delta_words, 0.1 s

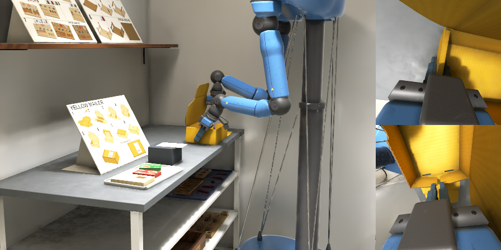R 145 391 2574, -6 100 1, -95 -6 31, 10. L 49 460 2357, -50 85 17, 32 0 95, 13. Base. Camera 492, 0 16 99, 100 0 0

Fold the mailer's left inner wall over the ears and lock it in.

R left 2 down 1 near 9 tipaway 0 open 1 L left 3 near 9 tipaway 0 close 9 B500500500
